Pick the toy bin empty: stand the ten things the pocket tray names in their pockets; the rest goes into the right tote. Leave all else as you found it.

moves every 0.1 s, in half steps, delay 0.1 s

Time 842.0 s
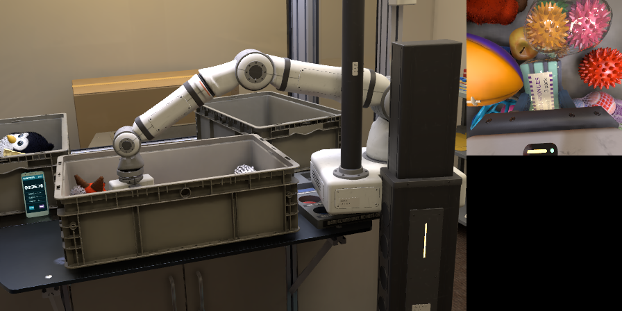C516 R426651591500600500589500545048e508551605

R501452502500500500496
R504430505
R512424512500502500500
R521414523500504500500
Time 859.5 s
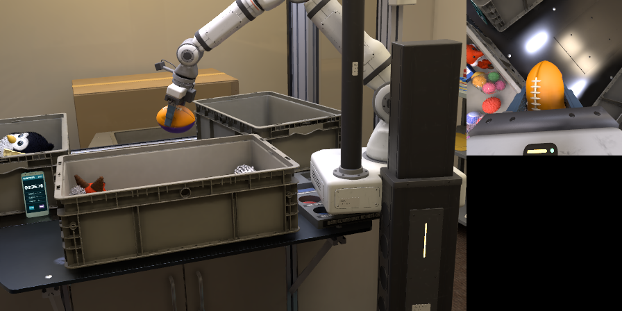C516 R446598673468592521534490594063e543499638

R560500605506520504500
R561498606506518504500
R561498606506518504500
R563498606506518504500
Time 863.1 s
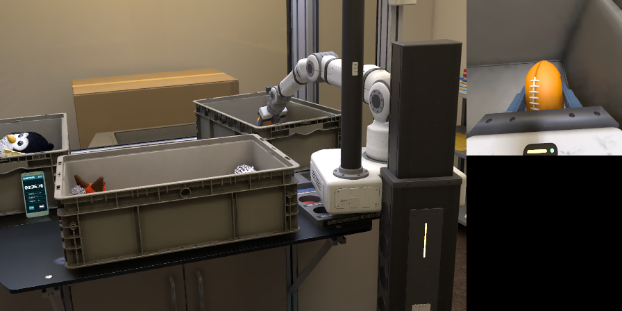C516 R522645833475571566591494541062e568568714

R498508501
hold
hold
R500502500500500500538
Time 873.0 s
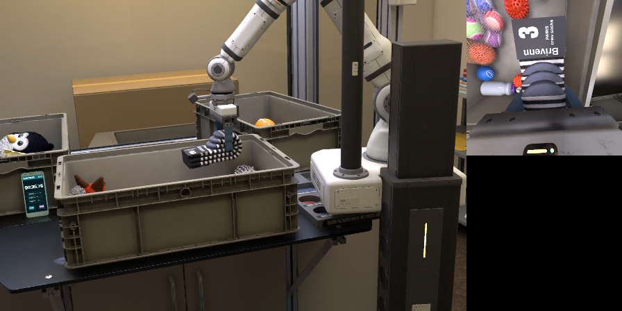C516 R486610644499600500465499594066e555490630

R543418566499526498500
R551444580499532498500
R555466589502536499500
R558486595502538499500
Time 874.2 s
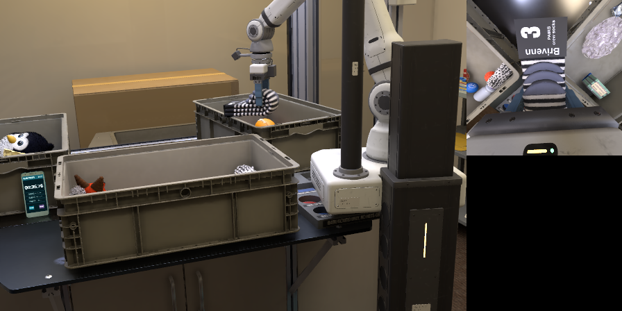C516 R517591695500600500536500593066e577483643

R556498591502538499500
R556498591502538499500
R557500593500540500500
R558500595500540500500
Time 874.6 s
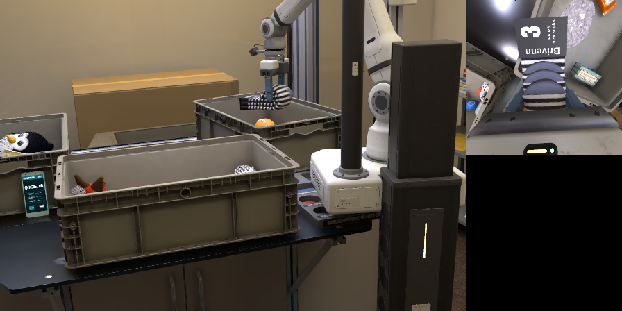C516 R529591714500600500560500580066e579485651

R559502597502538499500
R561508598502534499500
R561516598502530499500
R559526597502526499500
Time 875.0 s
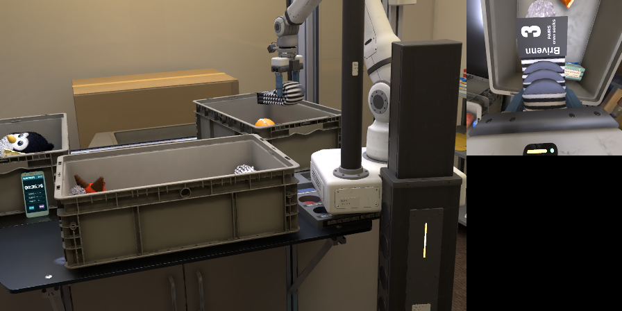C516 R541592734500600500579500561066e581489662

R557534593502522499500
R551552585500516500500
R545568572500512500500
R531586550502508499500
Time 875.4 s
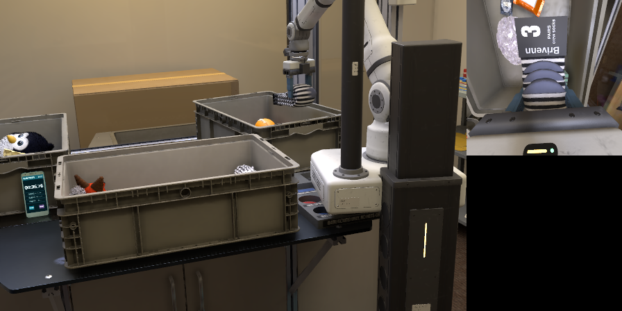C516 R552599753500600499588500548066e583496676

R519596529503506501500
R509604511503502501500
R506606504
R503606503
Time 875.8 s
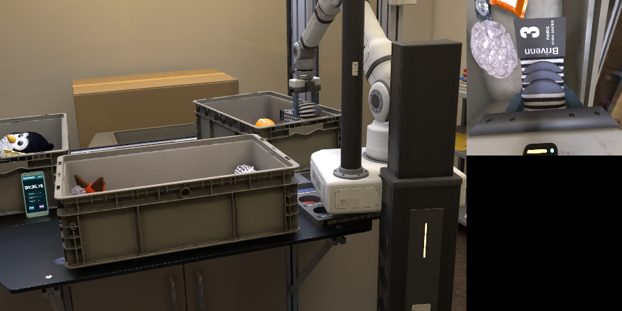C516 R557618761500600500590500544066e582506688

R503602503
R504588500
R504572500
R503554501
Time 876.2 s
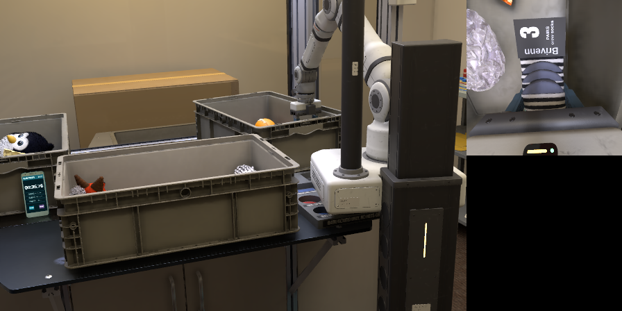C516 R558639761500600500590500544066e580516696

R500542500
R500522500
R500506500
hold
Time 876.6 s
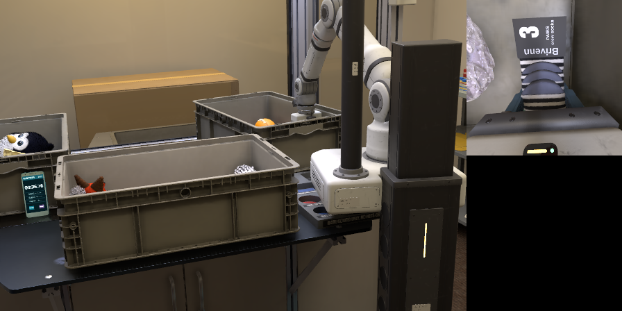C516 R558648761500600500590500544066e579521700

hold
R500500500500500500530
hold
hold
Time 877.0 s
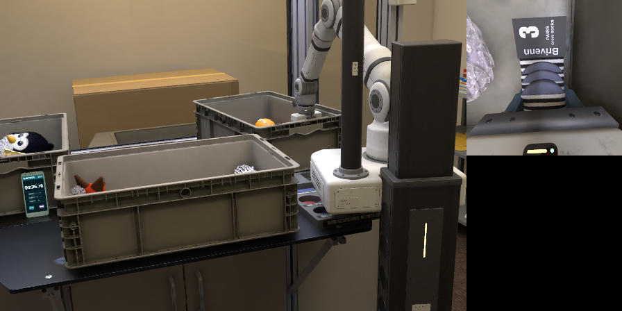C516 R558648761500600500590500544073e579521700

hold
hold
hold
R499496498
R499476498
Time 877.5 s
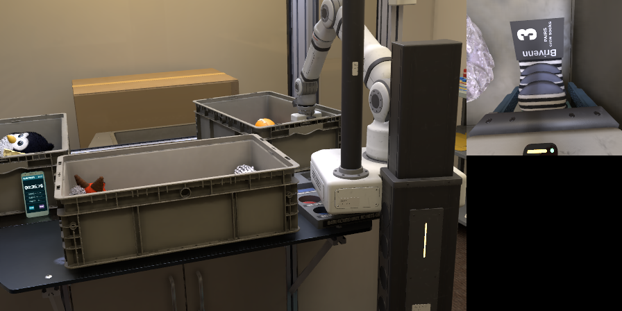C516 R558648761500600500590500544096e579521700

R499452498
R499430498
R498422495
R491414491500498500500
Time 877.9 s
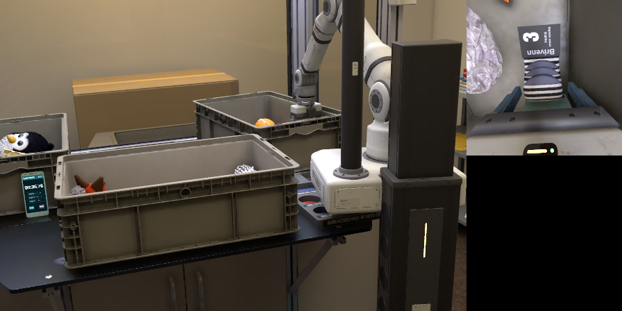C516 R558638761500600501590500544096e580516697

R484408483
R475400474500496500500
R467396465499494498500
R458400455499492498500
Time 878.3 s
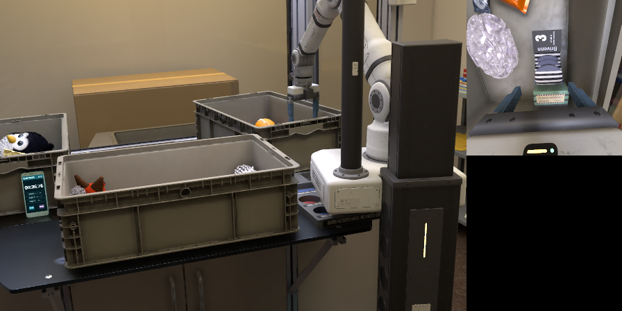C516 R554619757500600501589500546096e581506687

R450410448498488501512
R439430437498482501500
R428450427500478500500
R420472420500476500500
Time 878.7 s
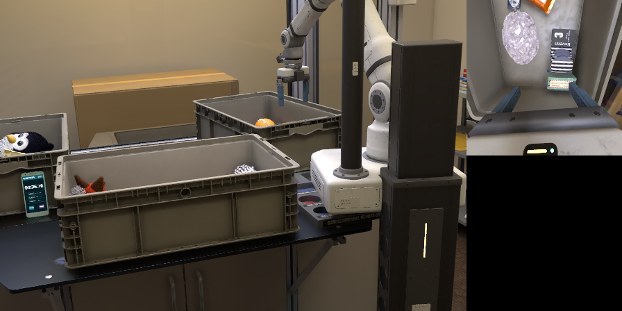C516 R543602746500600501584500555105e579496674

R417486417500474500500
R419496416498472501500
R419500416498472501500
R417500417498472501500
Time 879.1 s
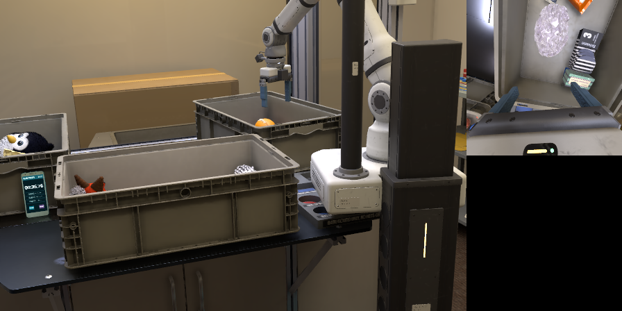C516 R527599728500600501572500569108e574492664

R417502417500472500500
R417500417500472500500
R419500416500472500500
R419500416498472501500
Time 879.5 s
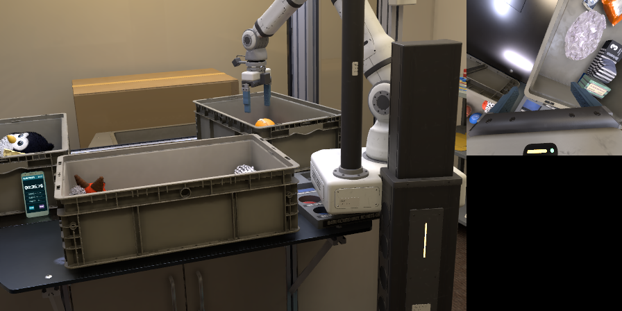C516 R510599711500600501557499582108e568491657

R417500417498472501500
R417500417498472501500
R417500417500472500500
R419500416500474500500
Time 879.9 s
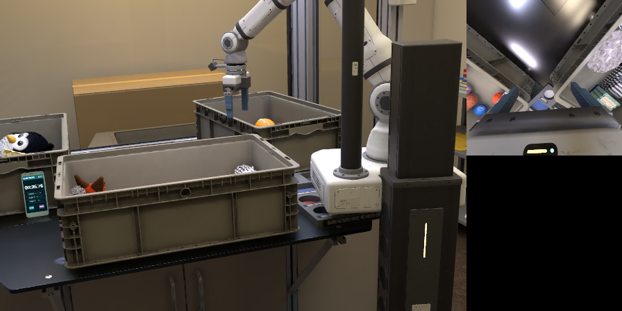C516 R493599694500600501540499592108e561491651

R417500417498474501500
R417500417498472501500
R416500415498472501500
R416500415501472502500
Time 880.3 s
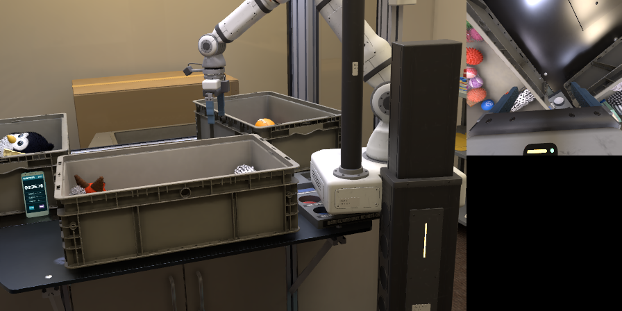C516 R476599677500600501521499598108e552494645

R417500417500472500500
R417500417500472500500
R417500417498472501500
R417500417499472503500
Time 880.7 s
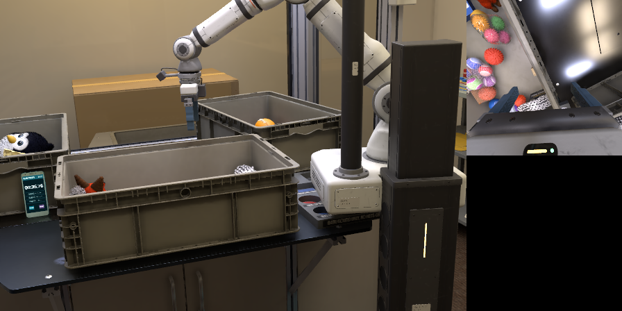C516 R459599659501600501502499600108e542500638

R417500417498472501500
R416500415500472500500
R416500415500472500500
R419504416501472502500
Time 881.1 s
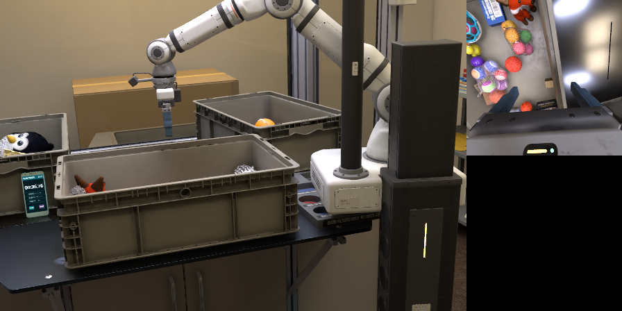C516 R442599642501600501481499598108e531509631

R420512420498474501500
R425536426498476501500
R435558437498480501500
R456582456501486502500
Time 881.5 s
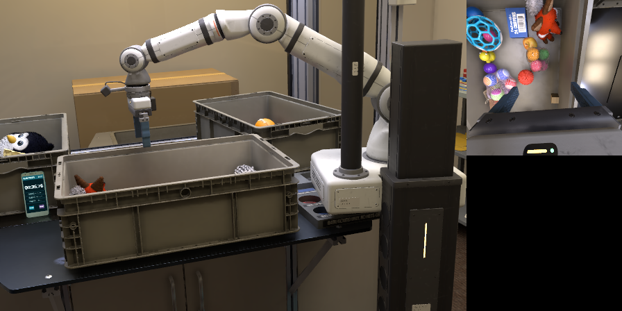C516 R427604625501600500464500593108e519523624

R473590475501492502500
R489582490
R497560497498498501500
R500534500
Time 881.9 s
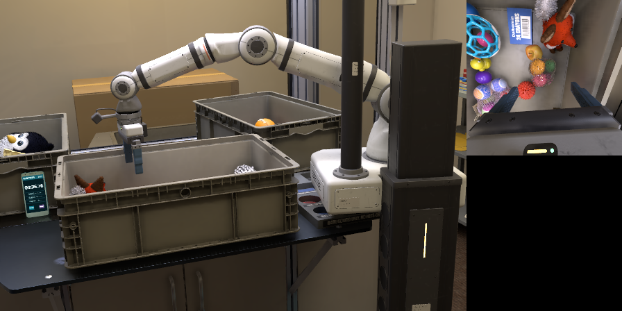C516 R422621620500600501459499591108e512537621

hold
hold
hold
hold
hold
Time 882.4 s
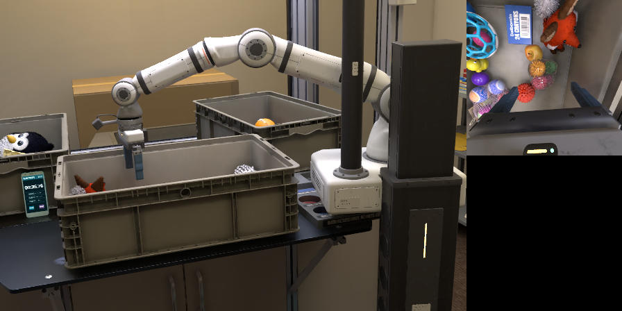C516 R422624620500600500459500591108e511538621

R501524497500498500500
R499546494500496500500
R499564492500496500500
R498562495
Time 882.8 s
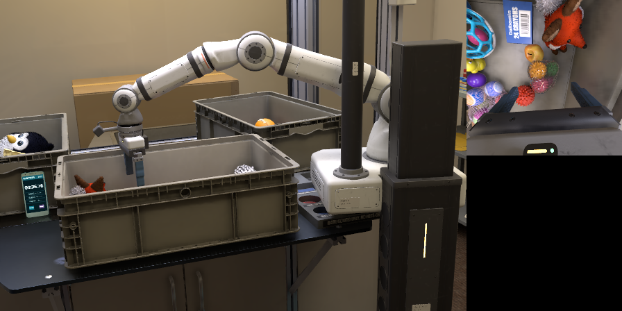C516 R421630620500600500457500590108e510540621

R500560496500498500500
R501554497
R499546498
R500538500
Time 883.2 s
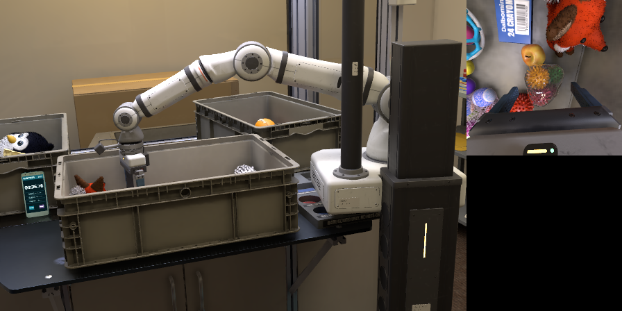C516 R421642619500600500456500590108e508547620

R500522500
hold
hold
R500500500500498500493
R500500500
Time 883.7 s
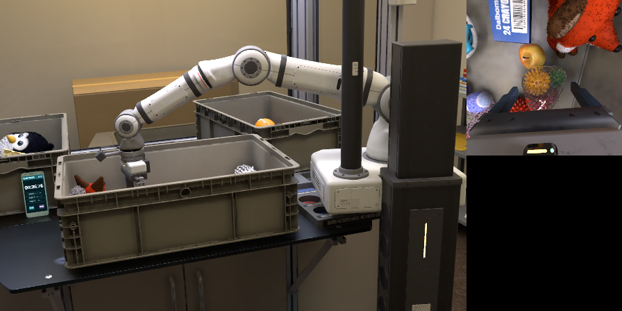C516 R421646619500600500456500590108e507550620

hold
hold
hold
hold
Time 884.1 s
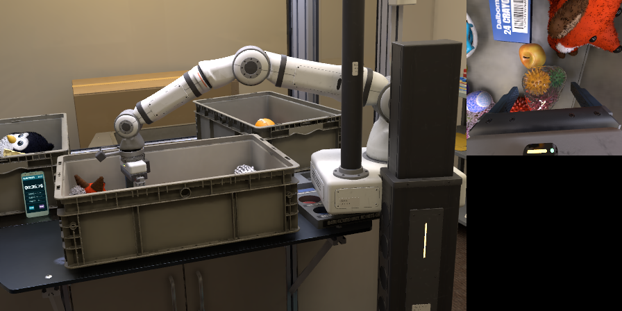C516 R421646619500600500455500589104e507550620

R500500500500500500493
hold
R500500500500500500493
hold
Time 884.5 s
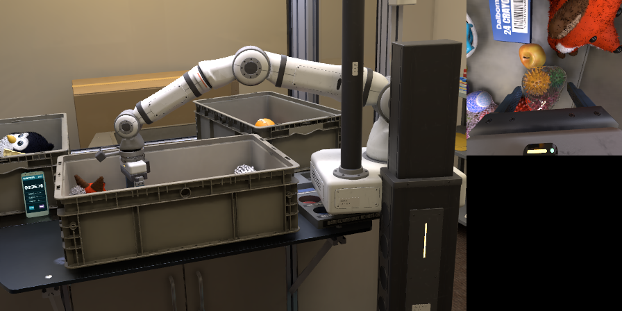C516 R421646619500600500455500589090e507550620

R500500500500500500493
hold
R500500500500500500493
hold
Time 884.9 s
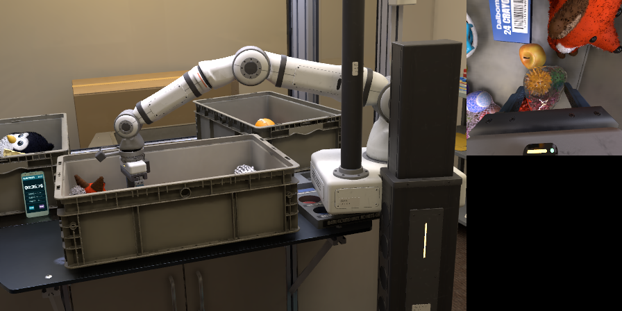C516 R421646619500600500455500589078e507550620

R500500500500500500493
hold
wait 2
R500478500500502500493
R501456502500502500504
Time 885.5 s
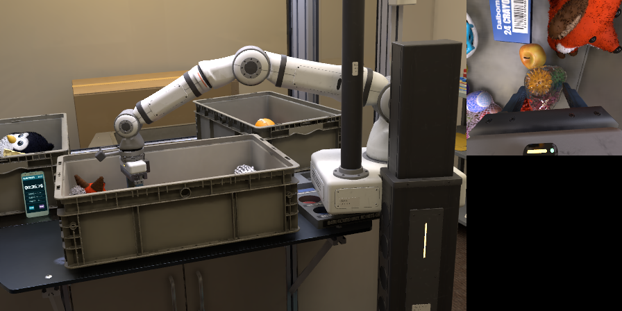C516 R421645619500600500455500589075e507550620

R502432504501500502504
R504422505
R509410509
R511402515499502498500
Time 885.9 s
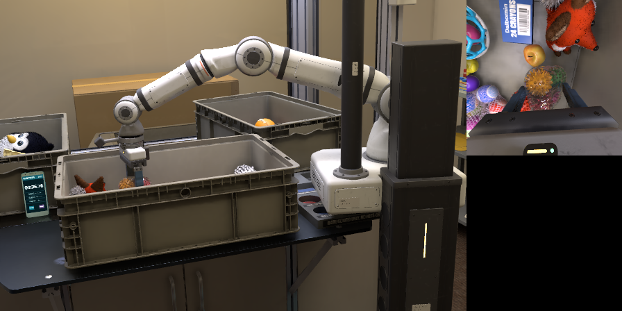C516 R422634619499600500456499590074e510542620

R515394519499504498500
R518390525502504499500
R526392534502506499500
R534400546502510499500
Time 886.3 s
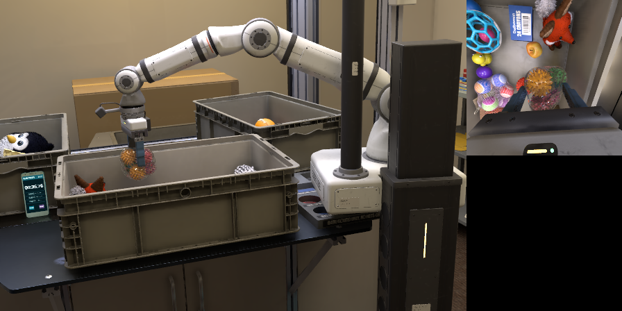C516 R424613623500600500457499590074e515530622

R544418564500516500500
R552438577503520501500
R562462589503524501500
R566482593503526501500
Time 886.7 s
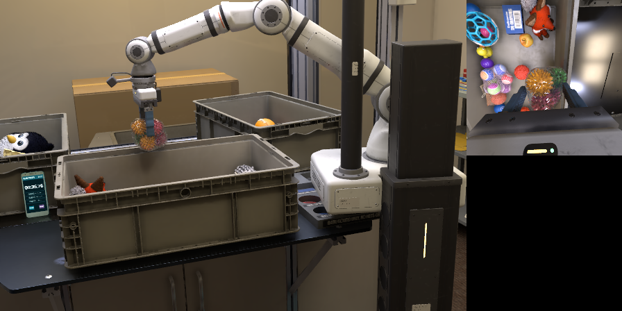C516 R433596635499600501467498594074e524516627

R567494597503528501500
R567498597503528501500
R567498595503528501500
R567500595503528501500
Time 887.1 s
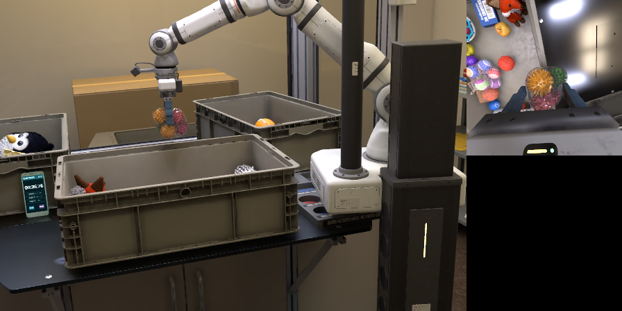C516 R446594655498600503485497599074e534506635

R566500598503526501500
R567498597503526501500
R567498597503528501500
R567498595503528501500
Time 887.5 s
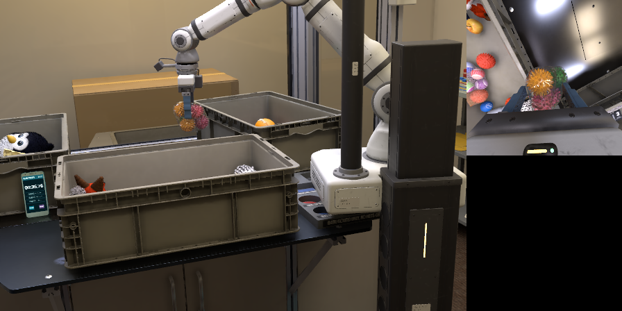C516 R459594675498600505505495600074e543501643

R565500596503528503500
R565498596503528503500
R567498597503528503500
R567498597501526502500
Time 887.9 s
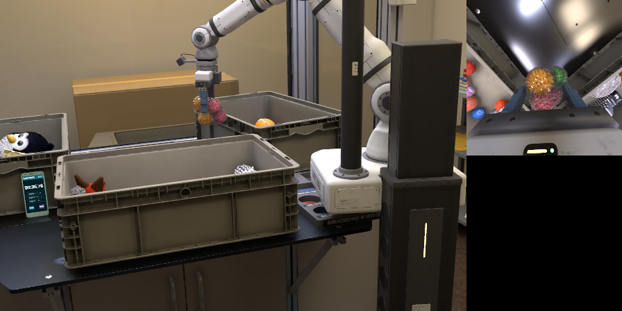C516 R473594695497600507525494597074e550498650

R567500595501526502500
R565500596503528503500
R567498595503528503500
R567498595503528503500
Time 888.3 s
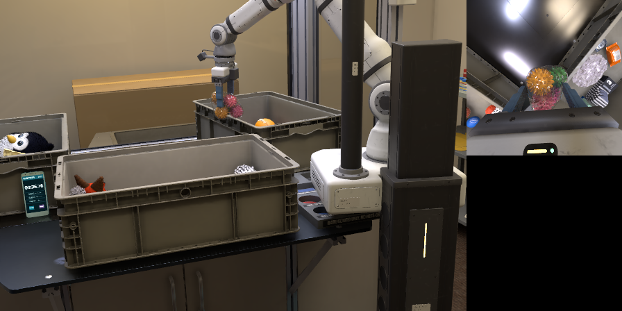C516 R486594714497600508543494590074e556497658

R567498597502528504500
R566500598502528504500
R567498595502526504500
R567498595503526503500
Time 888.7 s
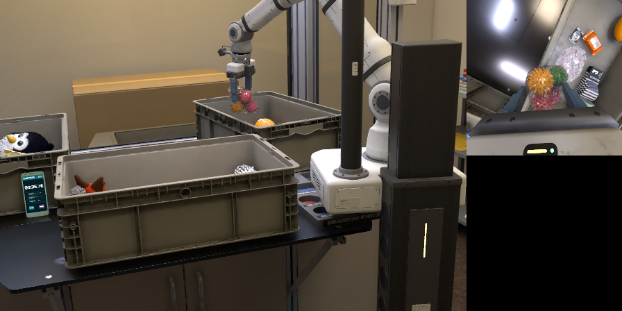C516 R500593734496599510560494580074e561498666

R567498595503528503500
R566498598503528503500
R566500598502526504500
R566500598502526505500
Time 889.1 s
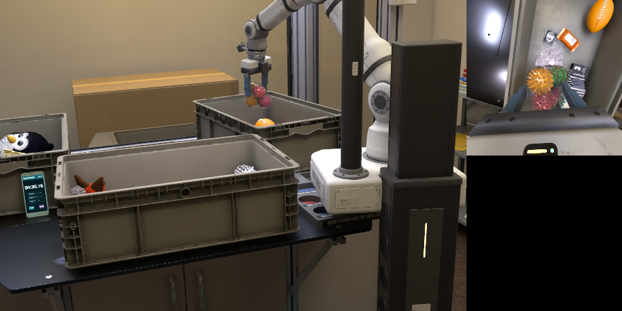C516 R513593754496599512574495567074e566502675

R567502595502524504500
R566504593502520504500
R564510594502516504500
R561516593503514503500
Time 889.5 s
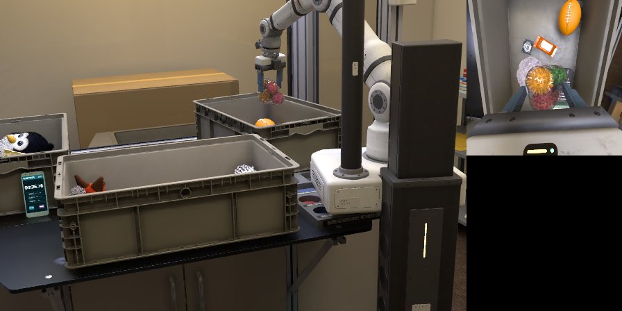C516 R526594774495599513584497553074e571509686

R556534587503512501500
R546554574503510501500
R532578552
R517592532
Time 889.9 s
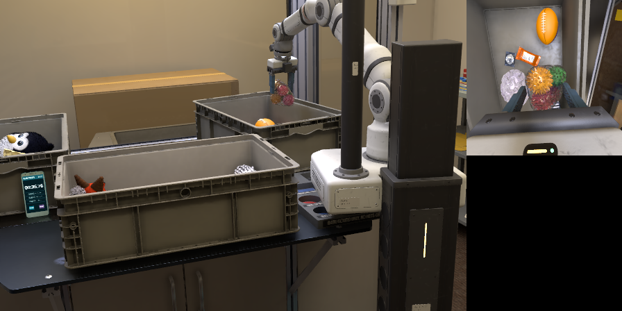C516 R538601791495599515589498546074e574521698

R505600515500502500500
R500602511
R500604509
R499600507
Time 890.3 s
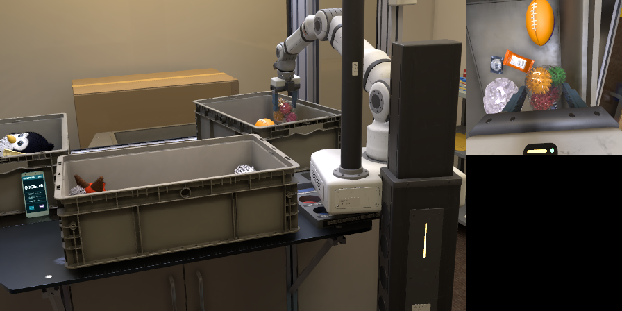C516 R540621796495599515590498544074e574532705

R499586507
R501568506
R502552504
R501540502
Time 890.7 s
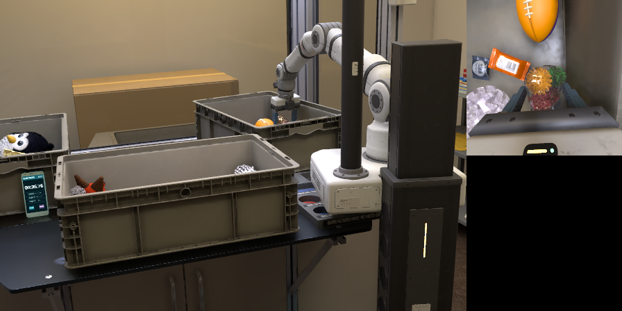C516 R540639798495599515590498544074e572543709

R498522501
R500508500
hold
hold
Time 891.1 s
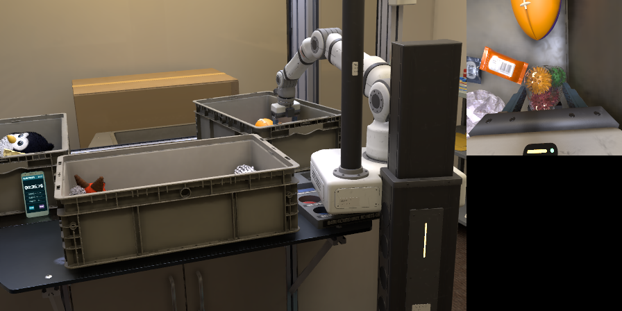C516 R540644798495599515590498544074e572546710

hold
R499500498500500500531
hold
hold
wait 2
